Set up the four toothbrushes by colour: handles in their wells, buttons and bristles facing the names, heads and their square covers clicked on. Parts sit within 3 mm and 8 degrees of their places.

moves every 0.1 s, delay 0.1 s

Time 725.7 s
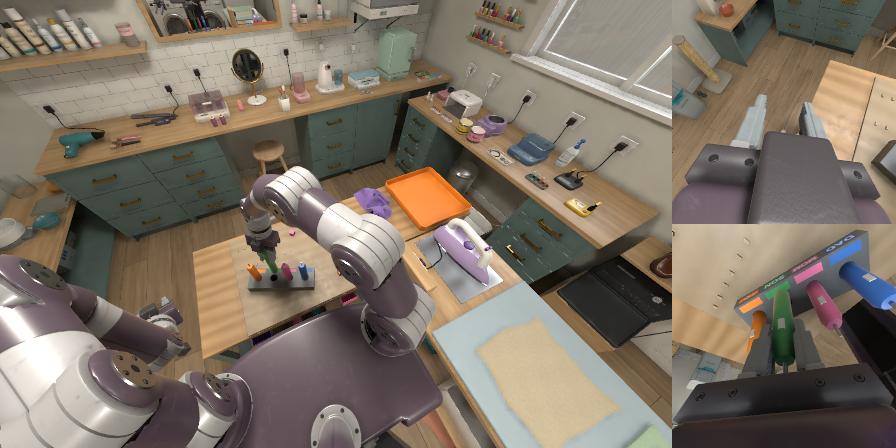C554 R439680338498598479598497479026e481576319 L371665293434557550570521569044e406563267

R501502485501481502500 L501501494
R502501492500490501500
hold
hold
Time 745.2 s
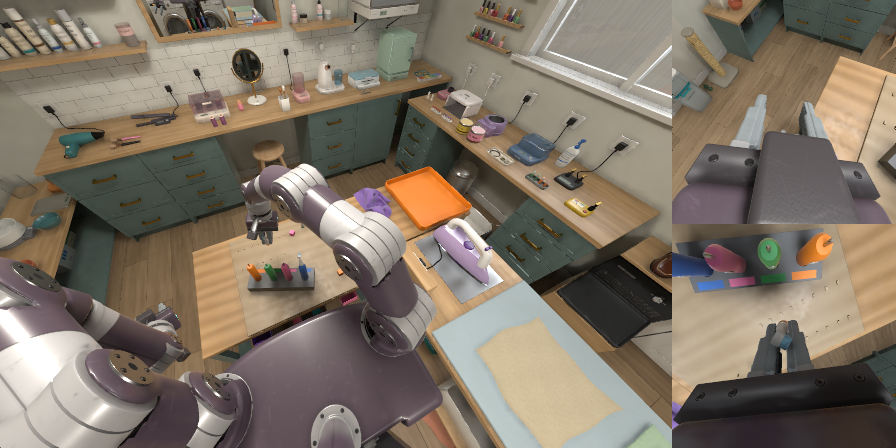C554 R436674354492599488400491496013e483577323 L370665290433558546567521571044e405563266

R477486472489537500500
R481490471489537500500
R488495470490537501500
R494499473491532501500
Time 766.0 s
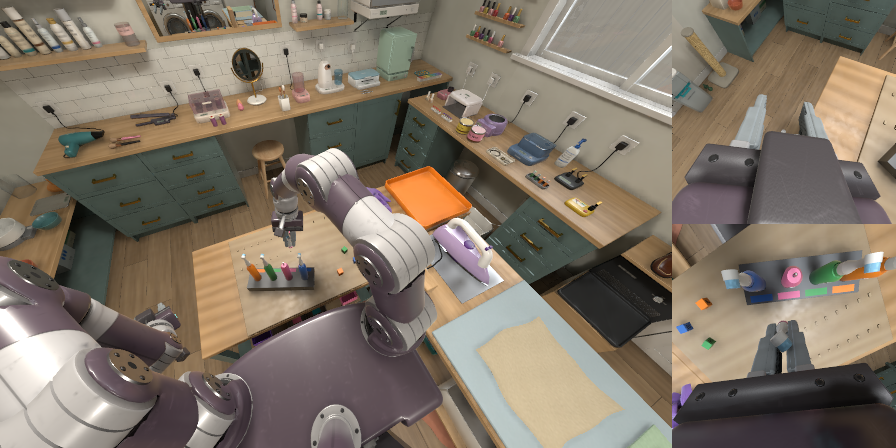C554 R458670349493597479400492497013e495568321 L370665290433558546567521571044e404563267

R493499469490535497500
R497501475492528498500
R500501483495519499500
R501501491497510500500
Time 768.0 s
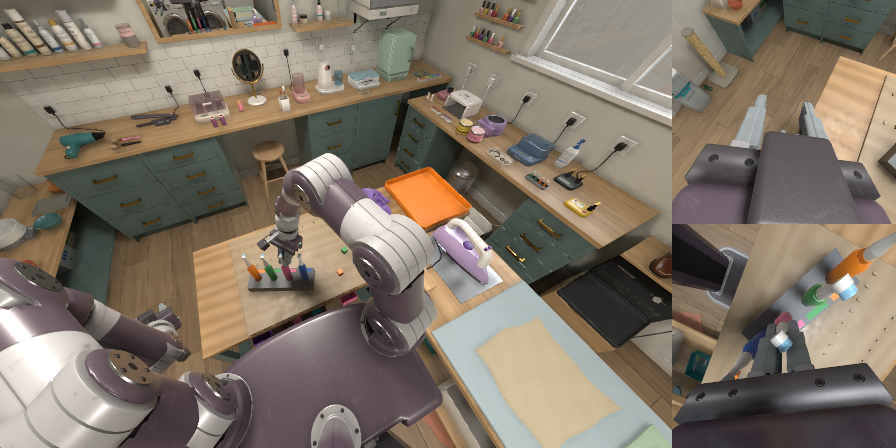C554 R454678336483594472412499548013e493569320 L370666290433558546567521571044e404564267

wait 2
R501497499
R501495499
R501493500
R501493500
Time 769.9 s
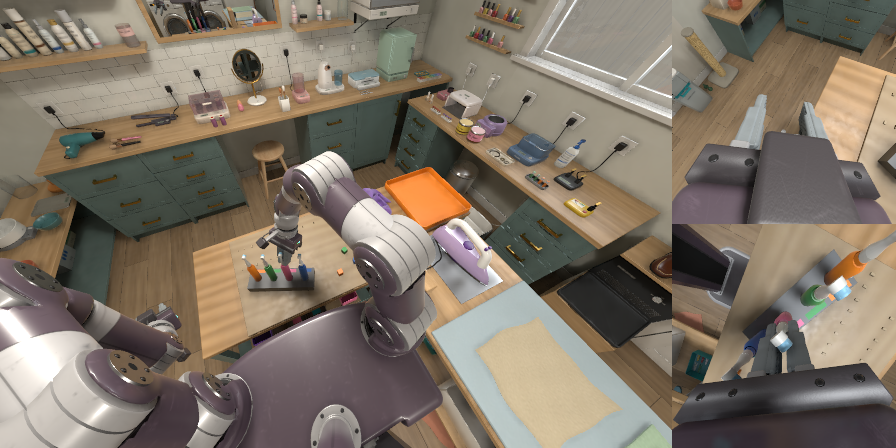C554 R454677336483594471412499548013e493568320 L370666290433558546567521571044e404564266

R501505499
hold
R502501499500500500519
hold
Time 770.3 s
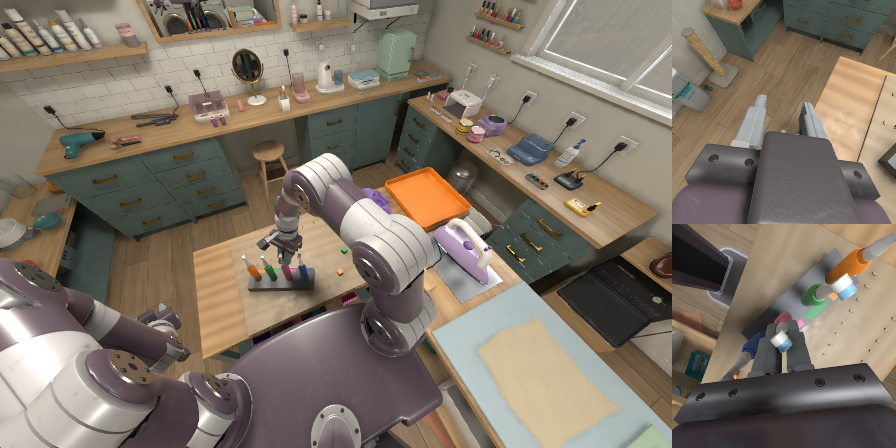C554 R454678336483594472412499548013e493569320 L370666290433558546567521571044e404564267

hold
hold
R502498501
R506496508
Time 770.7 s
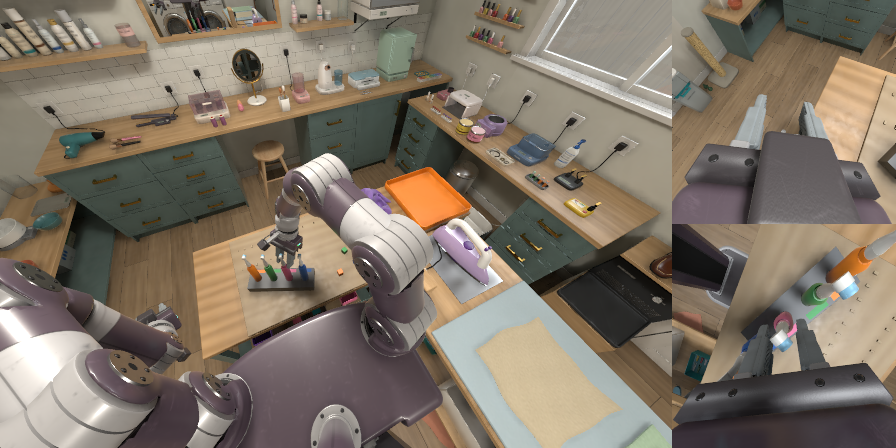C554 R455679336483594471412499548032e493570320 L370666290433558546567521571044e404564266

R509495518500502500500
R509500530500509499500
R506506538500517498500
R500514541501526498500
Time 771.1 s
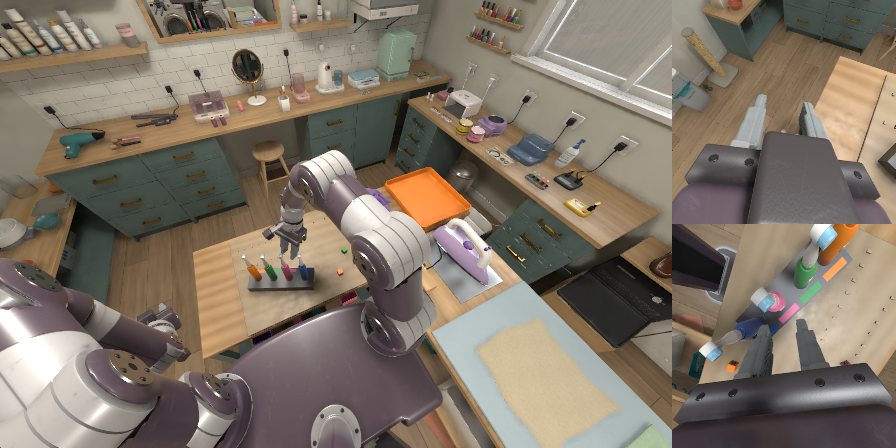C554 R457679346482594473417500556032e495571324 L370666290433558546567521571044e404564267

R494522541502533497504
R491525540502536497500
R491525540502536497500
R492524540502536497500
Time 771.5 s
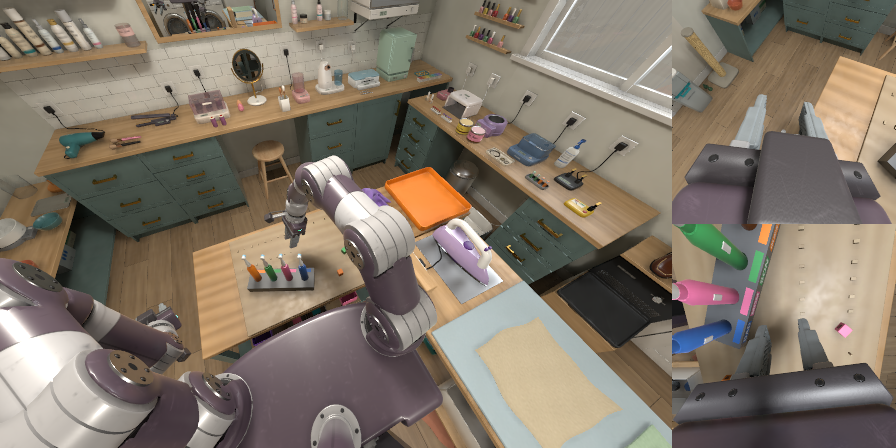C554 R454688364476596484453503588036e494580333 L370666290433558546567521571044e404564266

R492524541502536497500
R492525541503536497500
R493524538503534497500
R494518529502527498500
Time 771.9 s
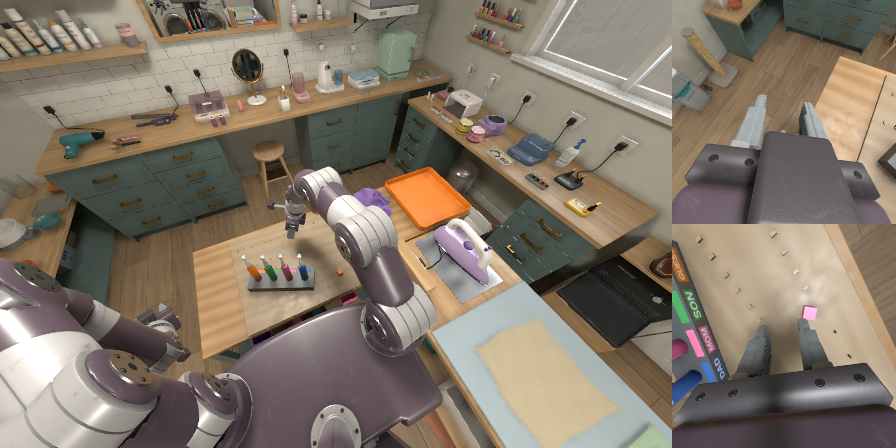C554 R451698379477597497498502600036e491593339 L370666290433558546567521571044e404564266

R496511520502519498500
R498505510502510499500
R500501502501503500500
hold
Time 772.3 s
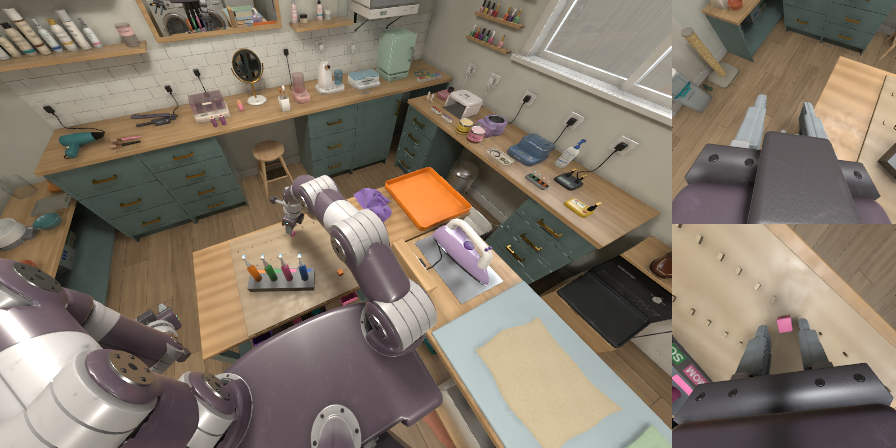C554 R450704389480598505528500596036e489601342 L370666290433558546567521571044e404564266

hold
R500507499
R500515500
R500520500
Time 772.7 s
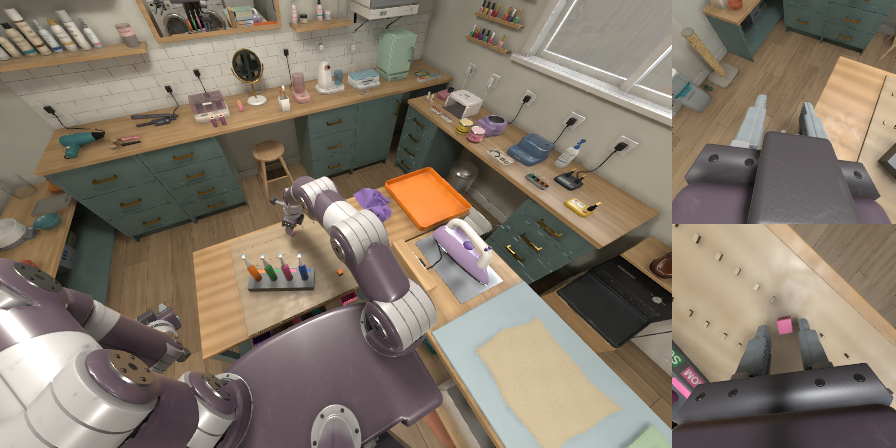C554 R449705389480598506528500596036e489602342 L370666290433558546567521571044e404564266

R500521500
R501516499
R501508499501500501477
hold
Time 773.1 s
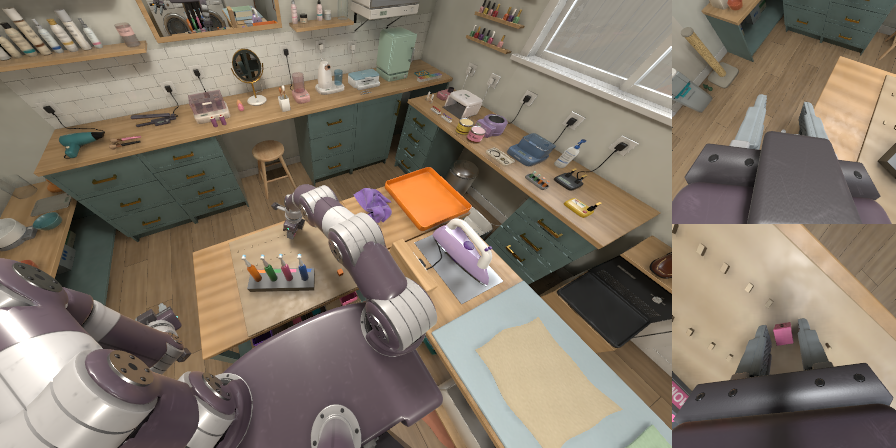C554 R449714389480598506528500596036e488610343 L370666290433558546567521571044e404564266

hold
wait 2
R501499500500500500492
R501497499
R501488496
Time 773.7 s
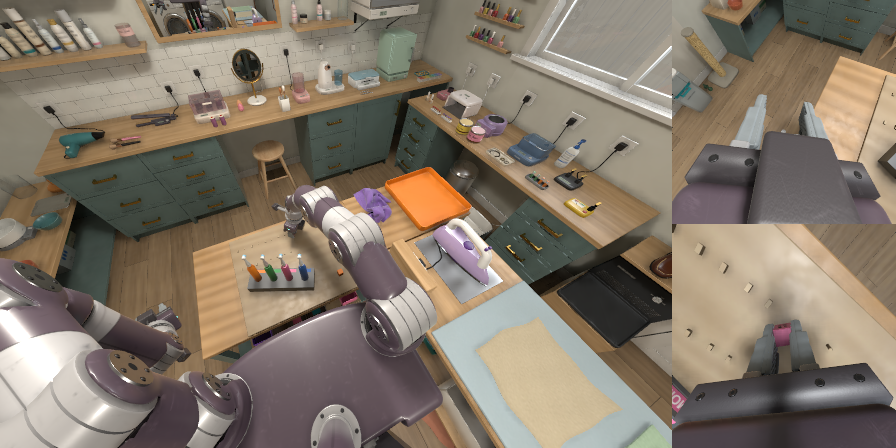C554 R449715389480598506528500596019e488611343 L370666290433558546567521571044e404564266

R502477491500499500500
R503464480500496500500
R504453468499494500500
R505449460499493499500
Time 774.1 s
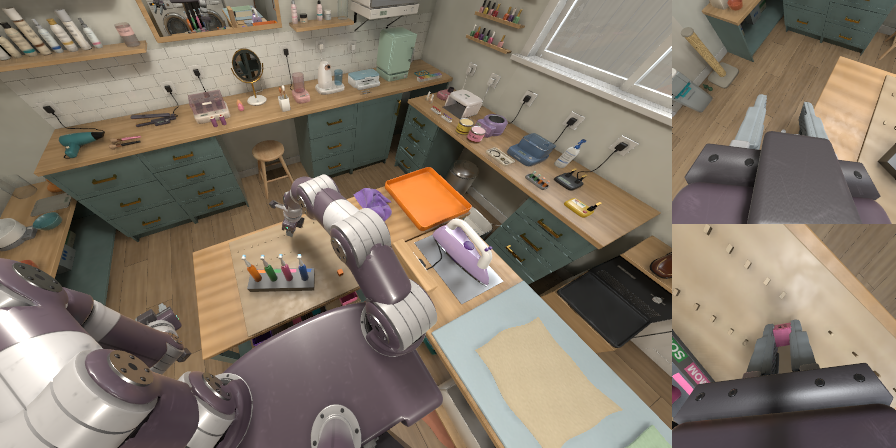C554 R450703383479598506524499597019e489599340 L370666290433558546567521571044e404564266

R505450455499493499500
R505451454498492499500
R505451454498492500500
R505451454498492500500
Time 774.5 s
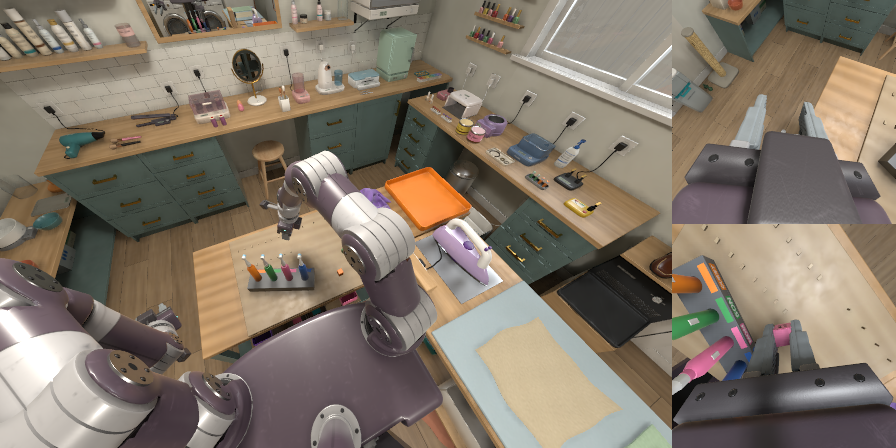C554 R451681365479598504514499599019e491574329 L370666290433558546567521571044e404564266

R505452454499492499500
R505459452499492499500
R504468452498492499500
R503482460498494500500
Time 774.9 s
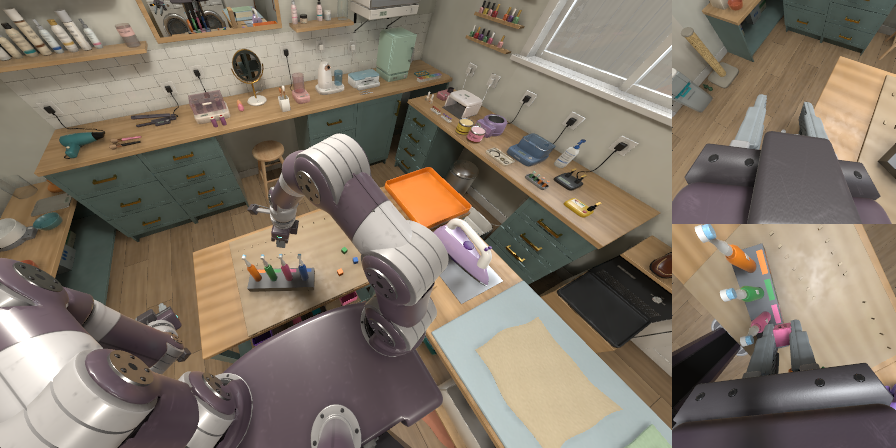C554 R453664348479598502504498600019e497556312 L370666290433558546567521571044e404564267

R502495471499496500500
R501500484
hold
hold
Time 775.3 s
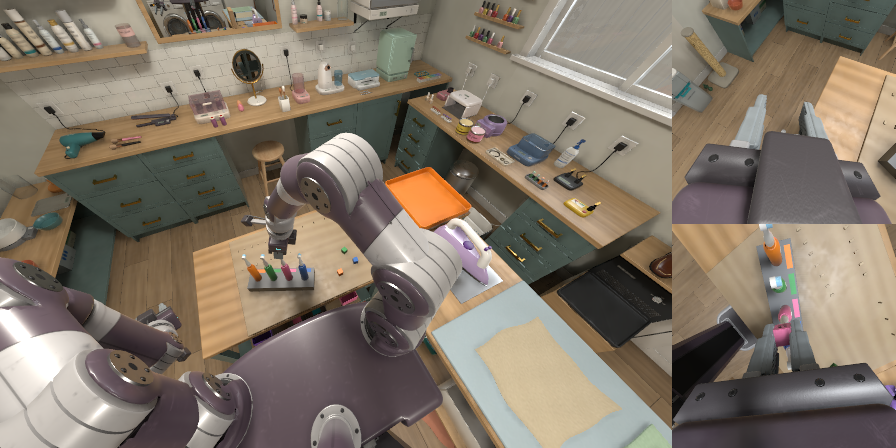C554 R453659335479598500497499600019e500551305 L370666290433558546567521571044e404564267

hold
R502501499
R501503500499500500500
R501505501
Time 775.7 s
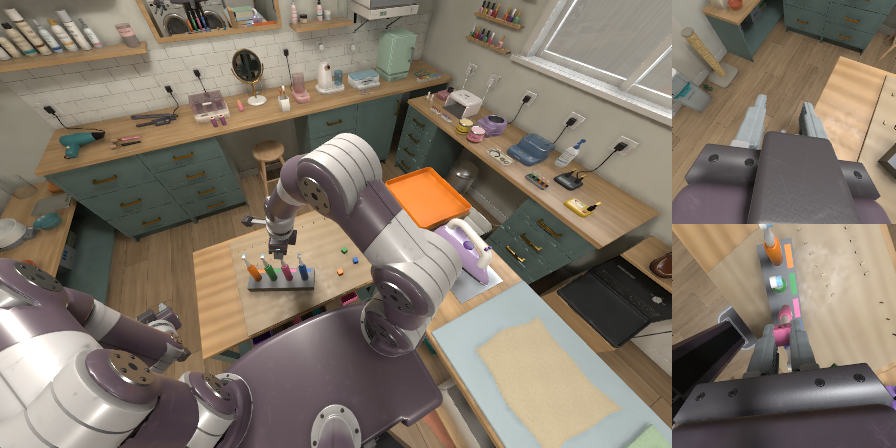C554 R454660335479598499497500600019e500551305 L370666290433558546567521571044e404564267

R501507501
R501510500
R501512499
R501514499
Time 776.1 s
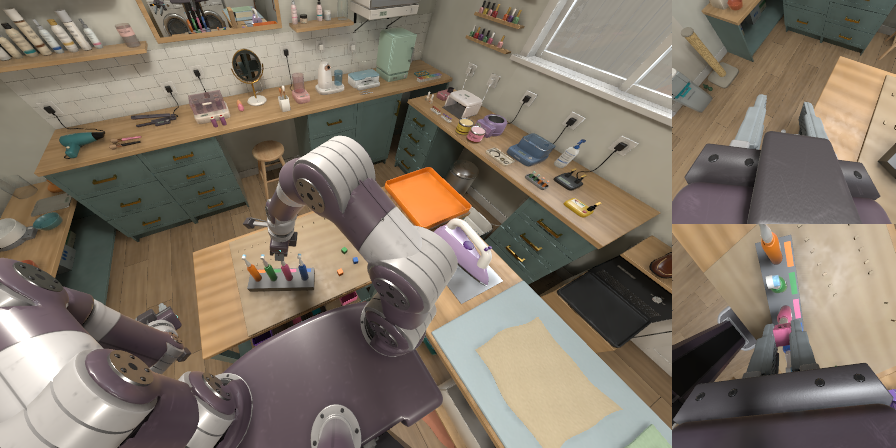C554 R454664335479598499497501600019e498553307 L370666290433558546567521571044e404564267

R501515499
R502513499
R502513498
hold
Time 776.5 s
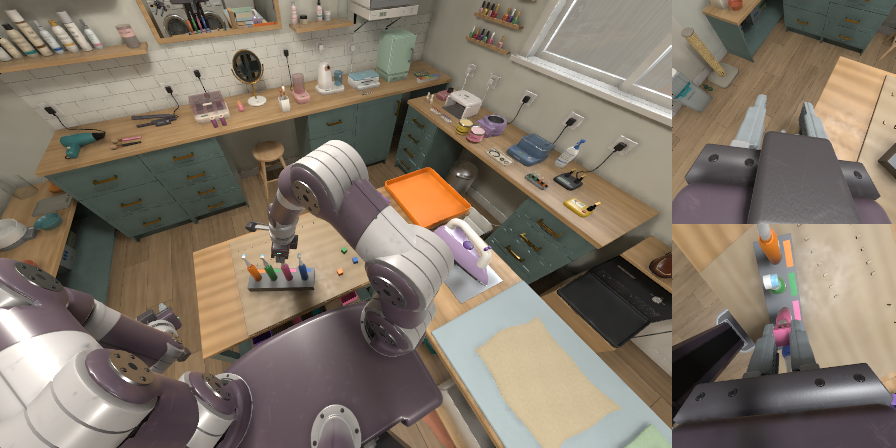C554 R453668336478598499497500600019e496555309 L370666290433558546567521571044e404564267

R502512499
R502507500
R502501499
R501495499
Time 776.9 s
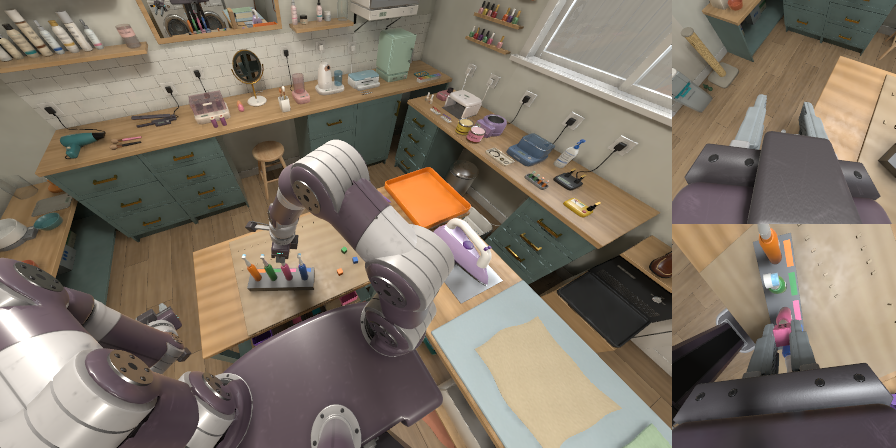C554 R453667336478598499497500600019e496555309 L370666290433558546567521571044e404564267

R501490499
R502490499
hold
hold
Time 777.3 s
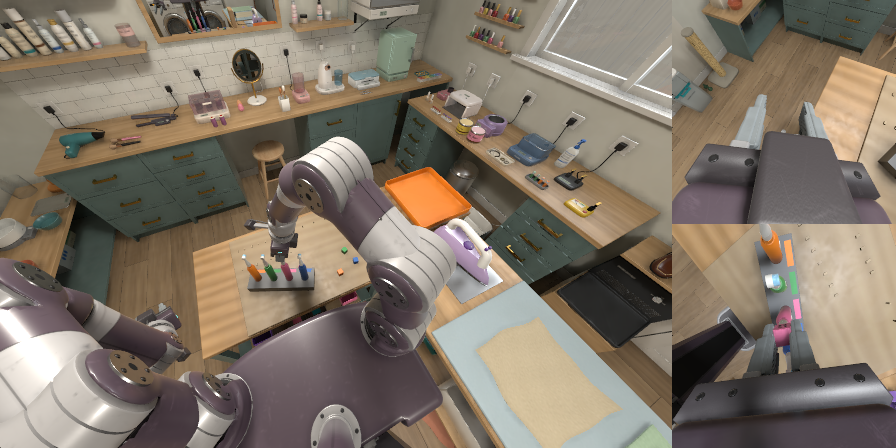C554 R454665335479598499497501600019e498554307 L370666290433558546567521571044e404564267

hold
R500502500
R501504500
R501505499
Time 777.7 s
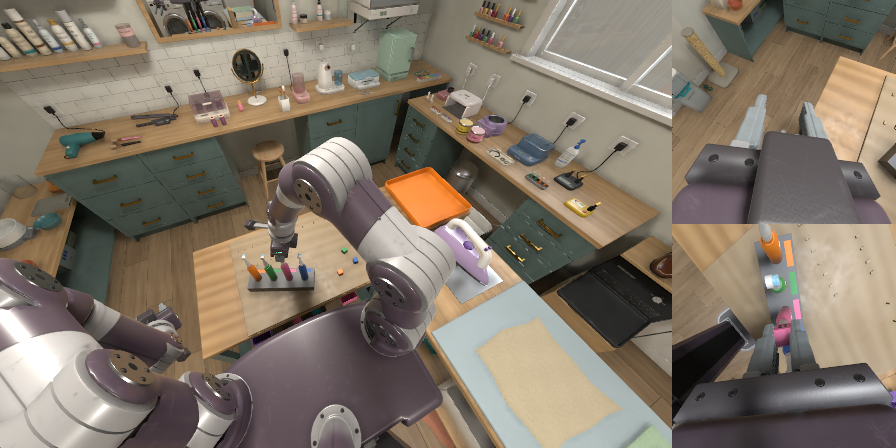C554 R453665335479598499497501600019e497554307 L370666290433558546567521571044e404564267

R502505499
R502503499
R501500499500500501517
R501500499
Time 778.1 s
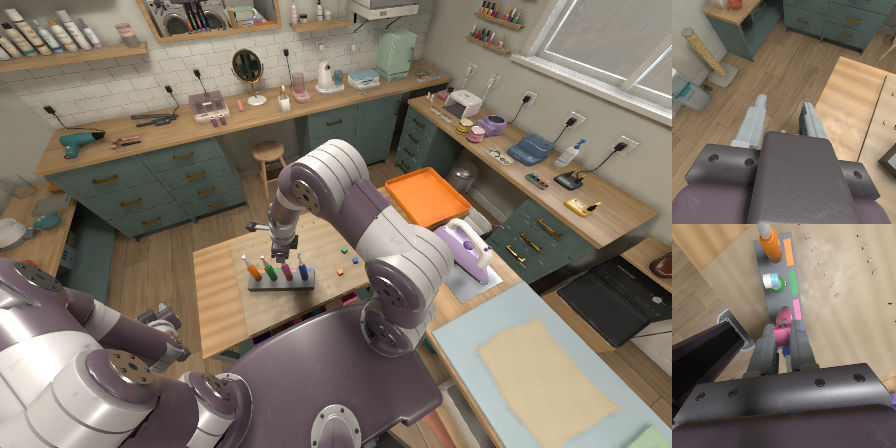C554 R454667335479598499497501600019e497555308 L370666290433558546567521571044e404564267

hold
hold
R503498499
R510492499
R520486500500499500500
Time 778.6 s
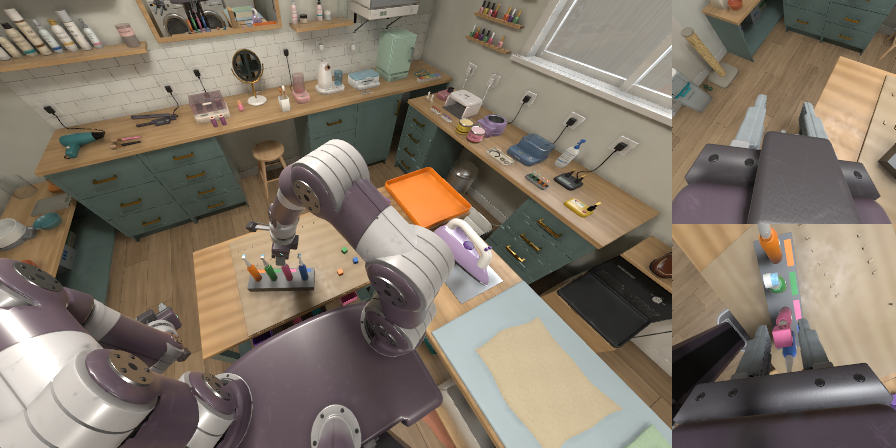C554 R454667335478598499497501600036e497555308 L370666290433558546567521571044e404564267

R536481502500496500500
R548483504500493499500e533488489 Le499500500
R552498506501489499500
R550516507500486499500
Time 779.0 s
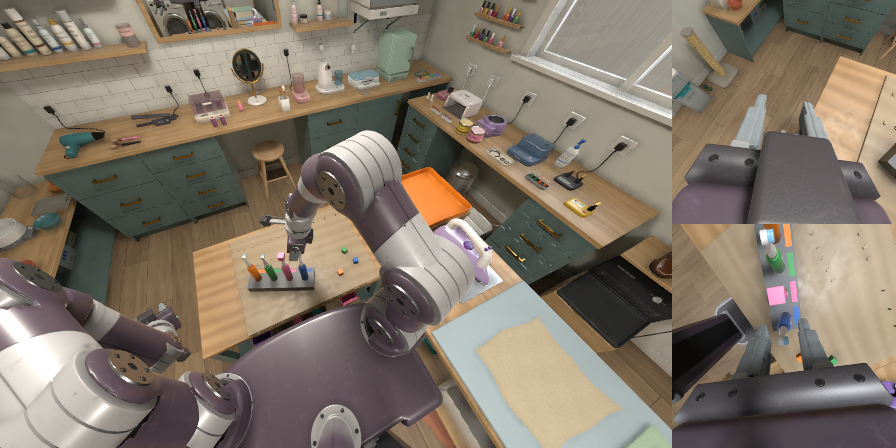C554 R468660336478598498492501600036e508549305 L370665290433558546567521571044e404563267

R543533507500487499500
R536547506500489499500
R533553505501489499500
R533554505501489499500
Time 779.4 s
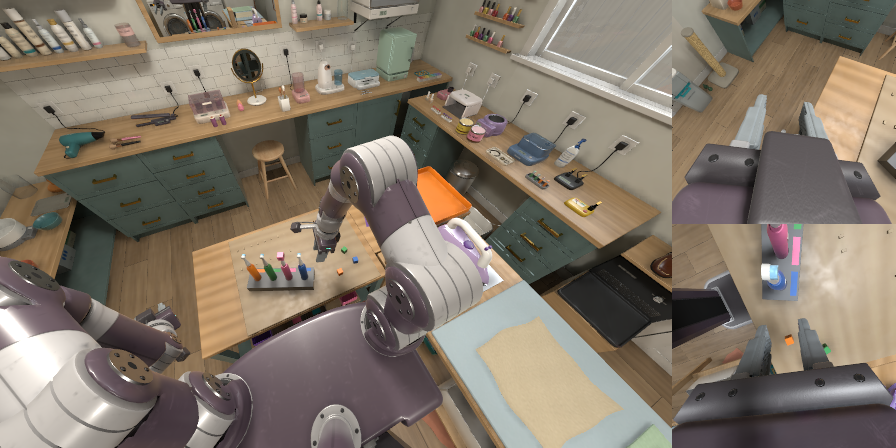C554 R484670339479598494475500597036e513556312 L370665290433558546567521571044e404563267

R533553505501490499500
R531551504501491499500
R524540502501493499500
R517527501501495499500
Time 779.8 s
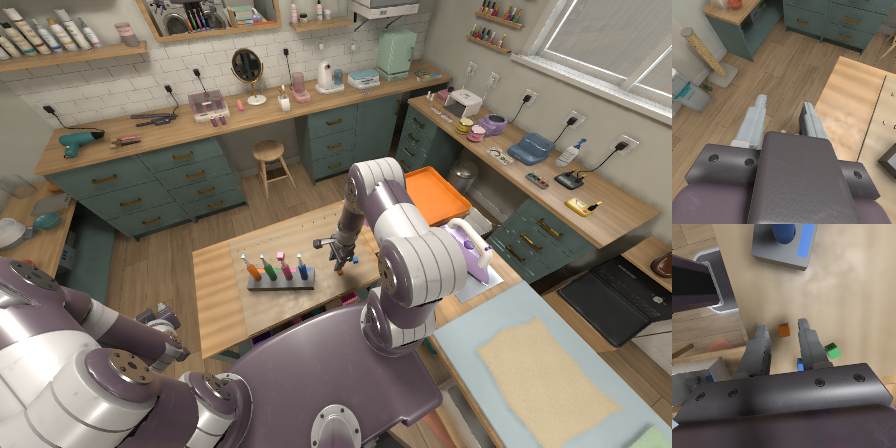C554 R498693342480598491460501592036e517574324 L370665290433558546567521571044e404563267

R509514500
R503504499501499500500
hold
hold
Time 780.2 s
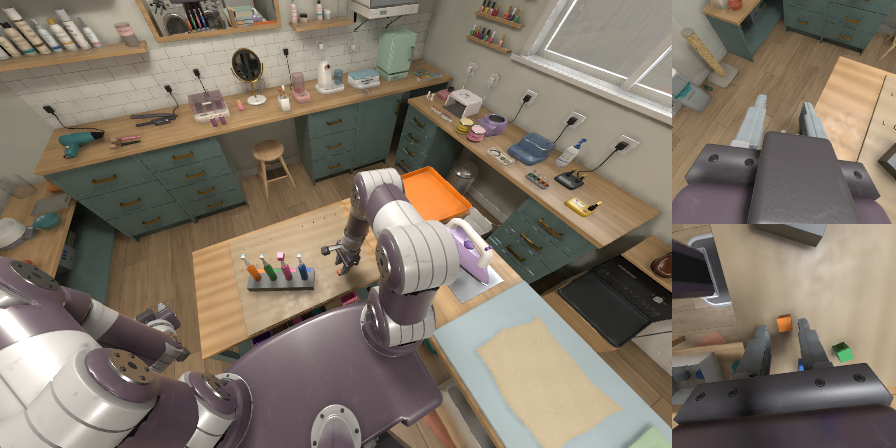C554 R503703342481598490454500589036e519581326 L370665290433558546567521571044e404563266

hold
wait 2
R500500500
hold
hold
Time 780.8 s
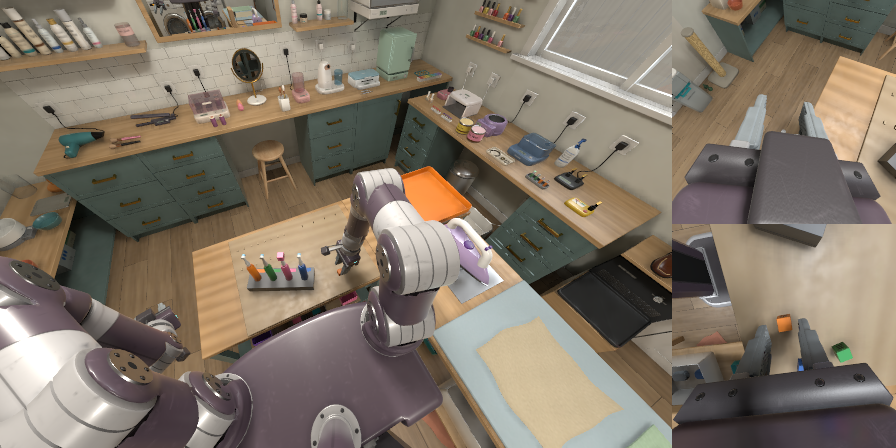C554 R503703342481598490454500589036e519581327 L370665290433558546567521571044e404563267

hold
R500506498
R499514498500501500500
R499519498
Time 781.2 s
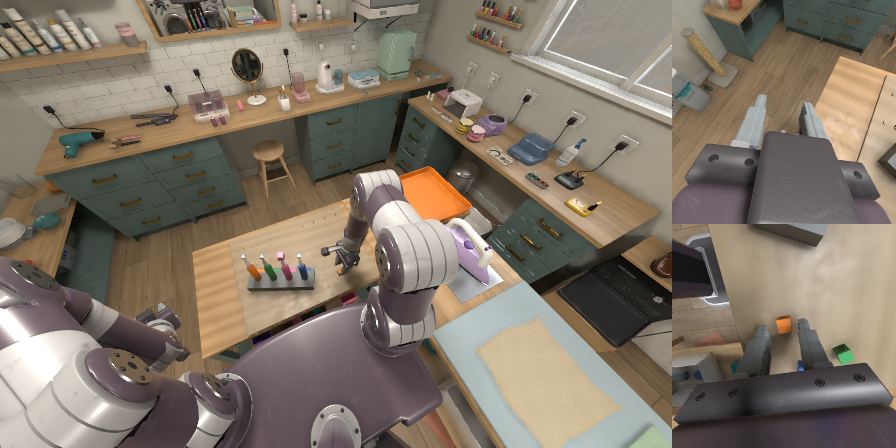C554 R503706342481598490454500589036e519582327 L370665290433558546567521571044e404563267

R500520499
R500515499
R500507499501501500477
R501502498
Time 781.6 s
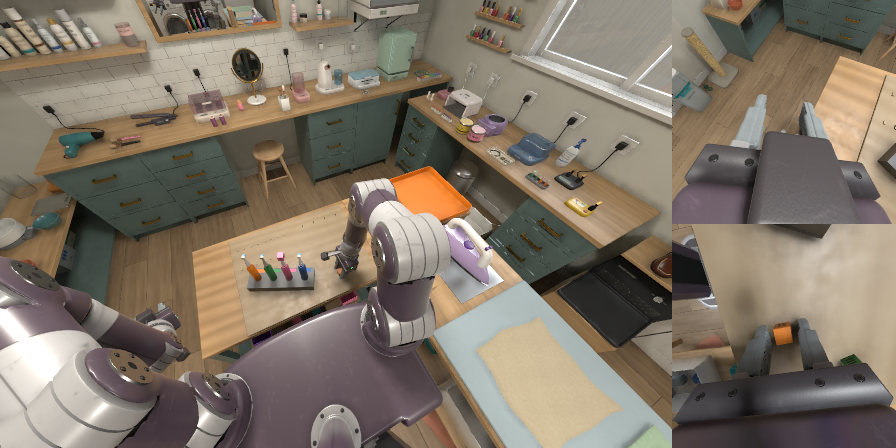C554 R503713342481598490455500589036e518590329 L370665290433558546567521571044e404563266

hold
R501499500500500500500
hold
R500500499500500500492
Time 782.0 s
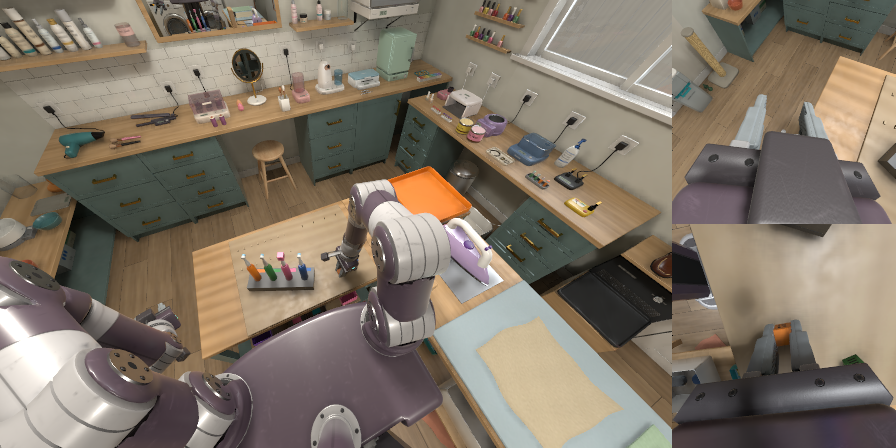C554 R503713342481598491455500589019e518590329 L370665290433558546567521571044e404563267

R500498499
R498488499
R495475499500501500500e498479492
R487460498500502500500
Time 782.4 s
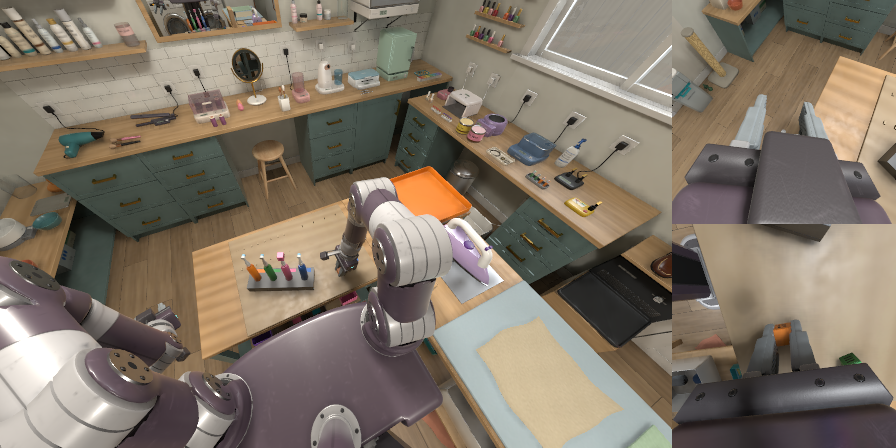C554 R502710342481598491456500590019e518588328 L370665290433558546567522571044e404563266

R479449496499503500500
R473444495499504500500
R470442496499505500500
R469442495499505501500
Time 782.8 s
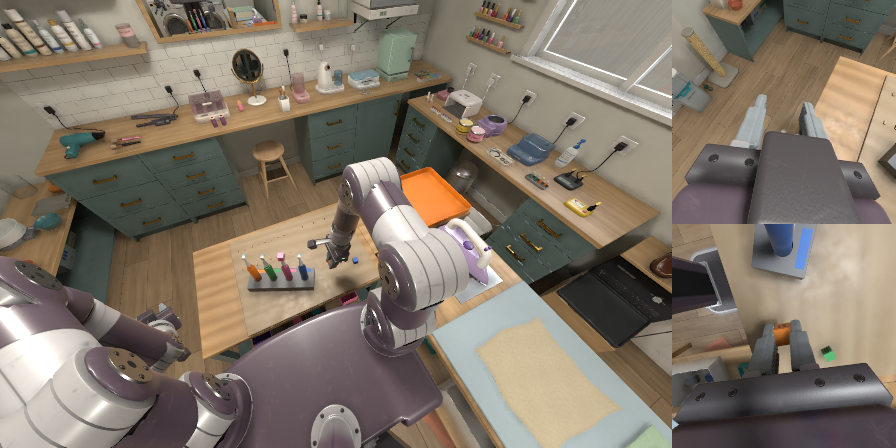C554 R492689341482598493461499592019e514571321 L370666290433558546567521571044e403564267

R469442495499504501500
R470442496499504501500
R469443496499505500500
R464451495499506500500
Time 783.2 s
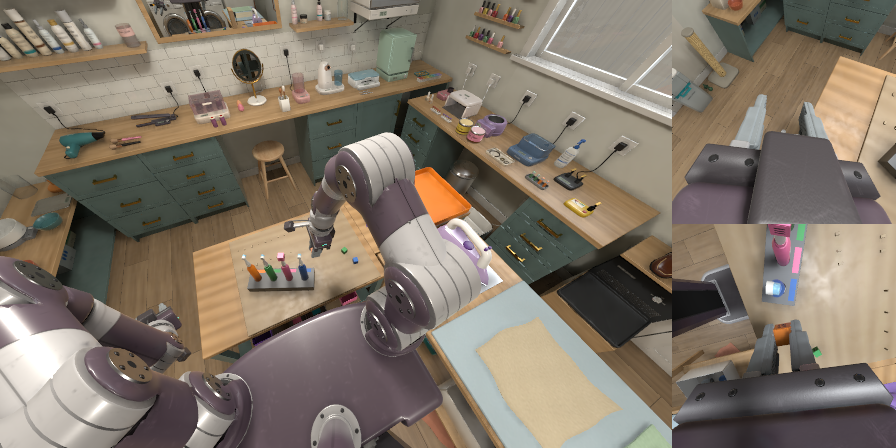C554 R479663340481598494467499595019e512553309 L370666290433558546567521571044e404564267

R458463495499506501500
R449480494499508501500
R441496494499509501500
R436504494499510501500
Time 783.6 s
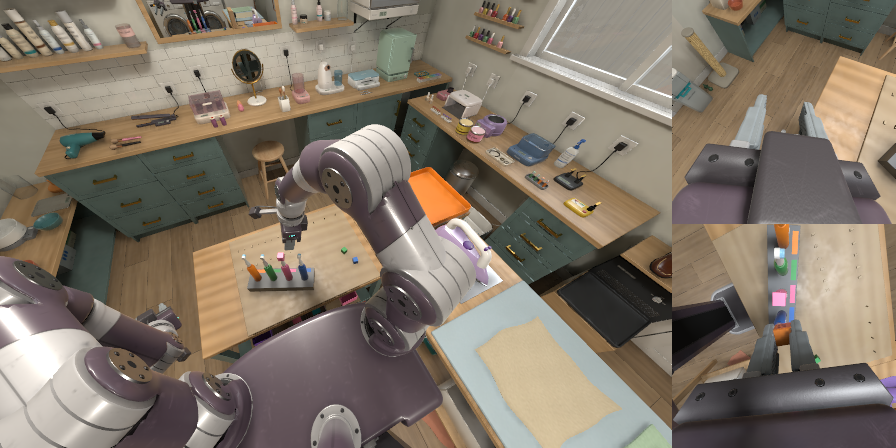C554 R462651338481598496476500597019e507547303 L370666290433558546567521571044e403564267

R435507493499510502500
R439510493500510502500
R446512493500509502500
R463514495500506502500
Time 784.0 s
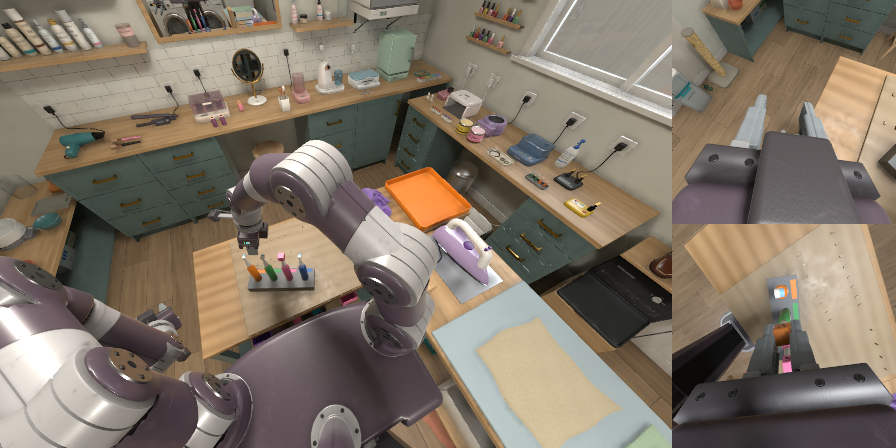C554 R432655335481598498493500600019e491554305 L370666290433558546567521571044e404564267

R480515497500503501500
R493509499
hold
R501500499
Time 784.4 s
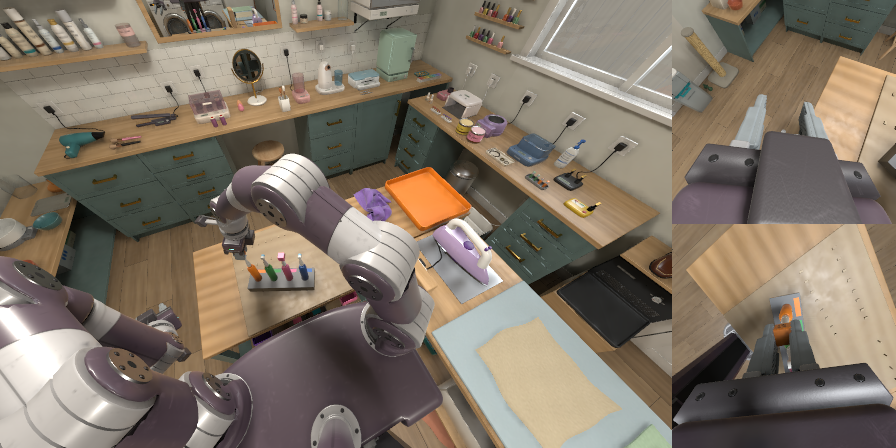C554 R424659334480598499497501600019e483560307 L371666290433558546567521571044e404564267

R501500499
hold
hold
R502500501501500501500
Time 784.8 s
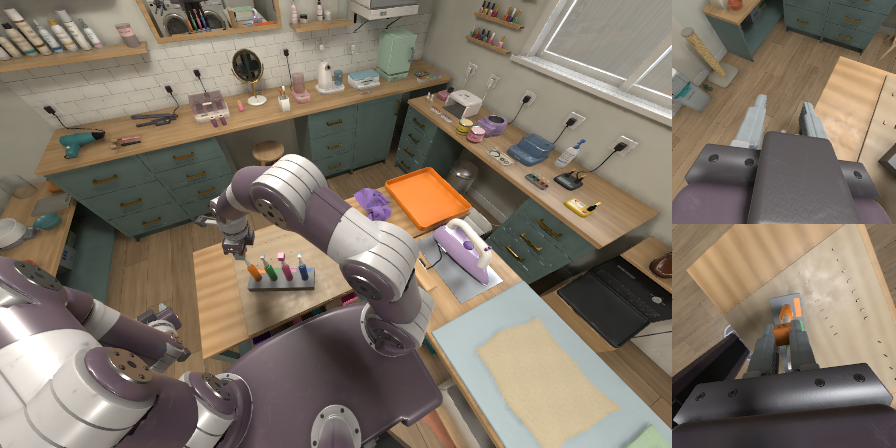C554 R424660334480598499497501600019e483560307 L370666290433558546567521571044e404564267

R502502501
R502505501
R502507500
R501509500
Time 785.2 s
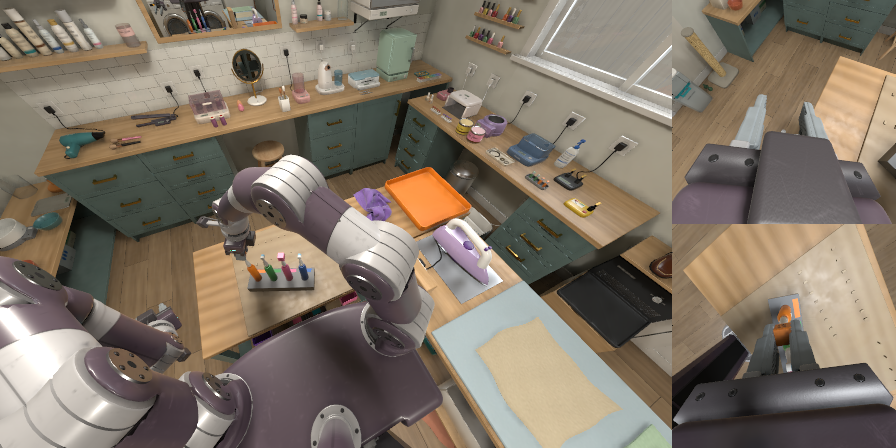C554 R424661334479598500497500600019e482561307 L370666290433558546567521571044e404564267

R501512500
R501514500
R502515499
R502512499
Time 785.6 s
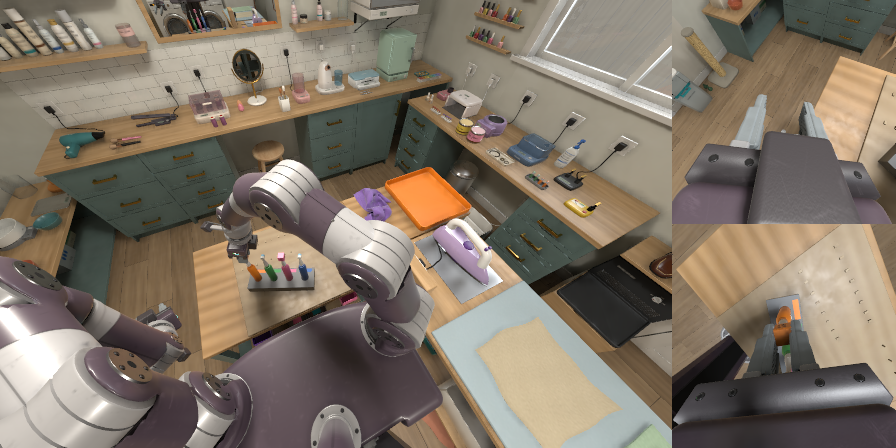C554 R424666335479598500497500600019e481564308 L370666290433558546567521571044e404564267

R504513498
R503513499
R503512499
R503507499
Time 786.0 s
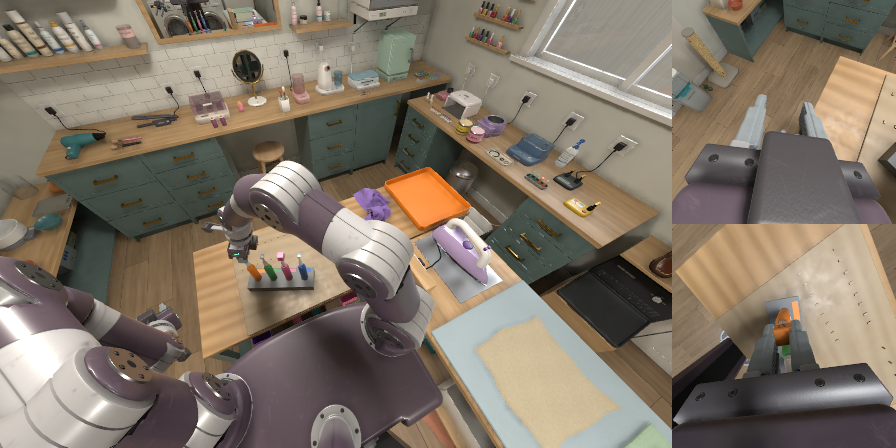C554 R423667336477597500497499600019e479564309 L370666290433557546567521571044e403564268

R503501499
R502495499
R502490499500501500500
R502490499
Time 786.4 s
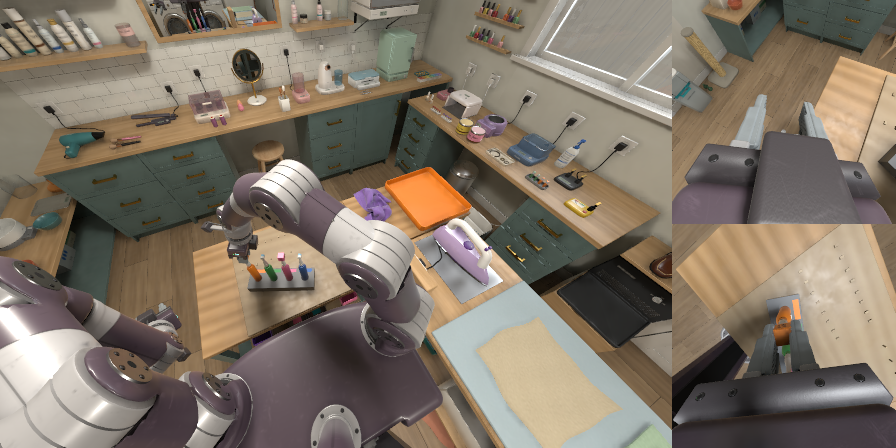C554 R424667334479598499497500600019e481564308 L370666290433558546567521571044e404564267

hold
hold
hold
R501502500
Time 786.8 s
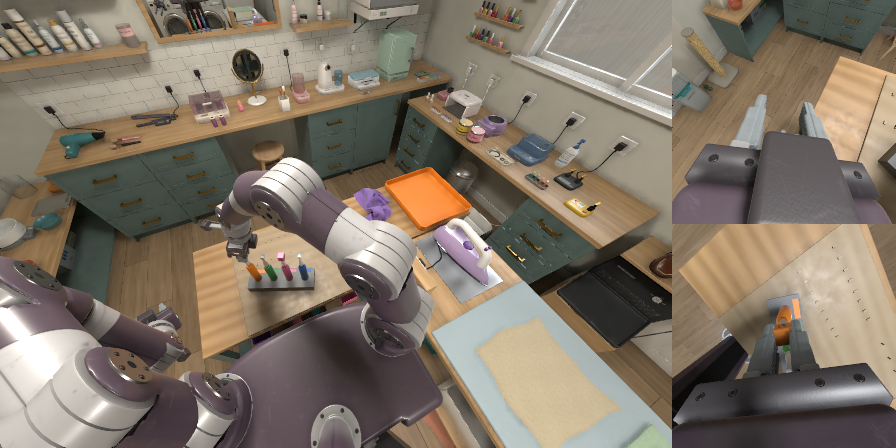C554 R424665334479598500498500600019e481562308 L370666290433558546567521571044e404564267

R501504500
R501505499
R501504499
R501502499
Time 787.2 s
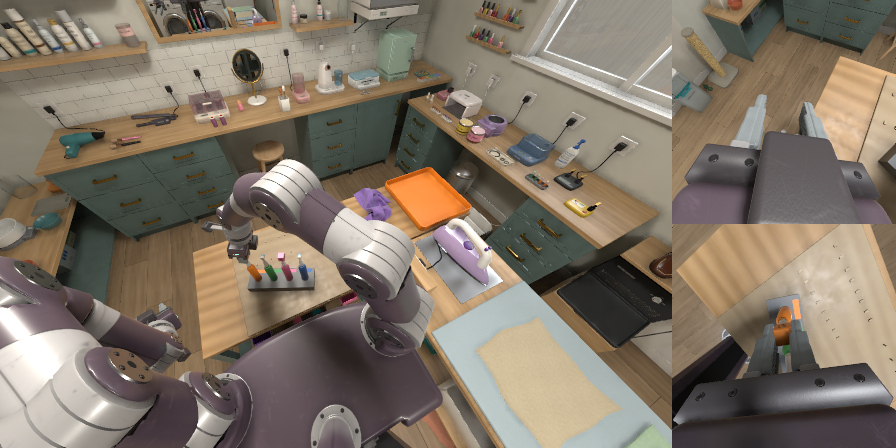C554 R424667334479598500498500600019e481563308 L370666290433558546567521571044e404564267

R502500500500500500517
R502500500
hold
hold
R503498499
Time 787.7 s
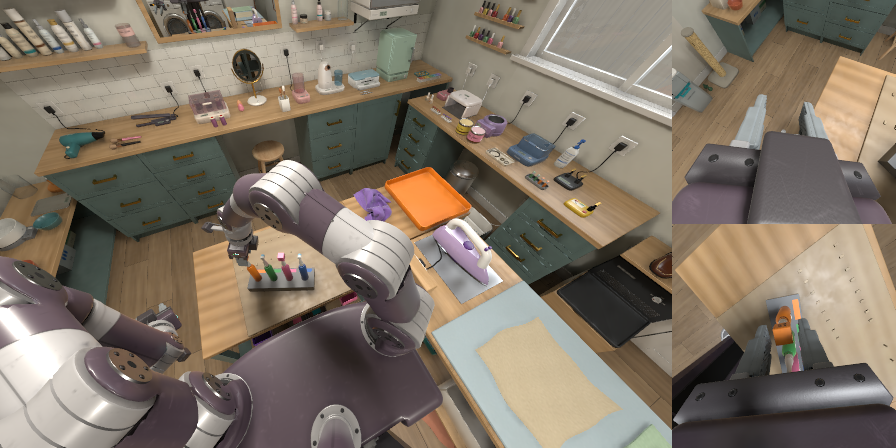C554 R424667335479598500498500600036e480564308 L370666290433558546567521571044e404564267

R510492499e509496497 Le499500500
R520486500500499500500
R534480504500497500500
R546477509501495499500
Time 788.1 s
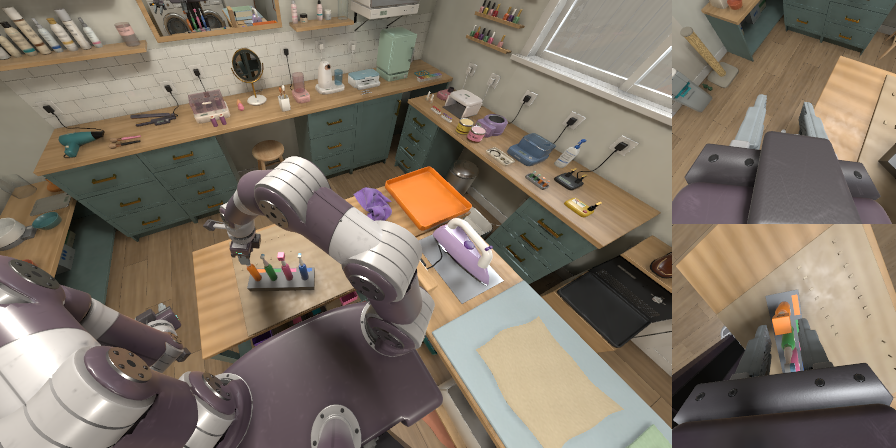C554 R428663334479598500497500600036e485561307 L371665290433558546567521571044e404563267

R554482516501491497500
R557489521501488496500
R556497524502486495500
R555506524502486495500
